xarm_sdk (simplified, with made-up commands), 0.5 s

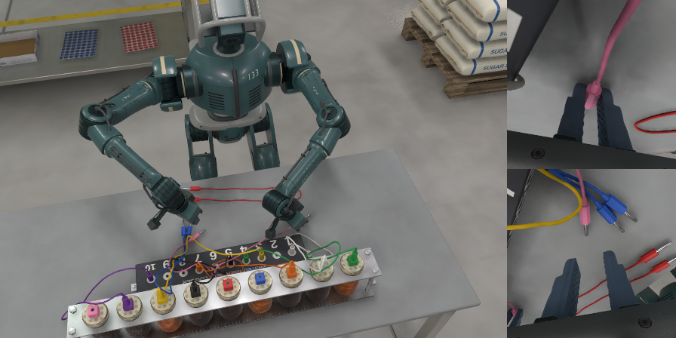R 481 -205 932, -22 23 -95, -71 -70 -1, 26. L 496 132 835, -21 46 -86, -91 -42 0, 14. Base. Camera 1271 -176 2050, -64 13 -76, 21 98 -1
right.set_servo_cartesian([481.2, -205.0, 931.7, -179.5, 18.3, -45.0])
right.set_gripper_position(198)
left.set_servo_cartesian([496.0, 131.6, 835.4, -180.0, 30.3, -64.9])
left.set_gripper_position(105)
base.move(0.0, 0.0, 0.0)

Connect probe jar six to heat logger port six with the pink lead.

right.set_servo_cartesian([481.7, -202.6, 901.7, -179.8, 30.0, -53.5])
left.set_servo_cartesian([497.0, 132.7, 833.5, -179.6, 30.3, -64.8])
left.set_gripper_position(0)
base.move(0.1, 0.1, 0.0)
